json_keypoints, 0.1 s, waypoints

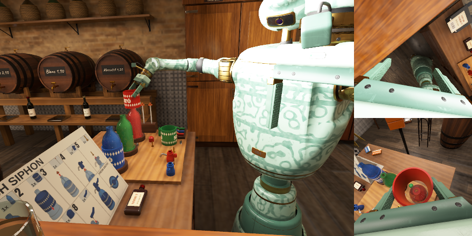R 363 -677 297, 70 -5 -71, -8 -100 0, 88. L 464 281 409, 0 0 -100, 0 -100 0, 110. Base. Camera 775 401 531, -52 -79 -33, -83 56 -4
{"right": {"points": [278.5, -670.7, 382.5, 366.8, -623.3, 297.3, 358.6, -730.8, 297.1]}, "left": {"points": [463.8, 281.1, 529.3, 464.3, 216.3, 409.2, 464.3, 346.3, 409.4]}, "base": [0.0, 0.0, 0.000]}

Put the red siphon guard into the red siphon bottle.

{"right": {"points": [277.0, -671.4, 377.8, 364.9, -628.9, 292.5, 357.4, -726.7, 292.5]}, "left": {"points": [464.7, 281.4, 529.7, 464.7, 216.4, 409.7, 464.6, 346.4, 409.7]}, "base": [0.3, 0.4, 0.000]}
